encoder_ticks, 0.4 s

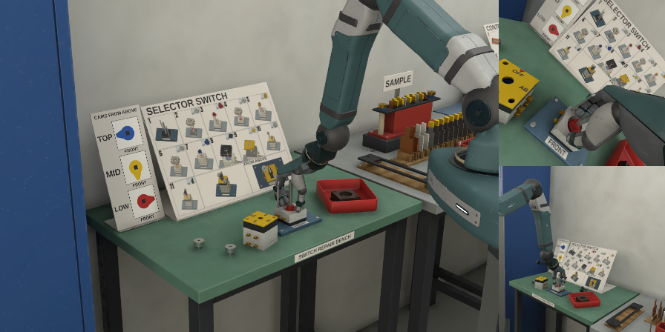R joints 60 50 119 -27 -1, 328 -429 54, 0 -2 -100, 52 -85 2, 33, tips 16 21 124, 24 69 125, 6 69 125. Torso joints 778. Base. Camera 698 1120 757, -16 -92 -36, -99 17 0
2726,2615,3402,1743,2036,33,16,21,124,24,69,125,6,69,125,778,0,0,2048

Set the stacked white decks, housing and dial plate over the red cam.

2727,2546,3428,1786,2035,27,15,25,124,24,69,125,6,69,125,778,0,0,2048
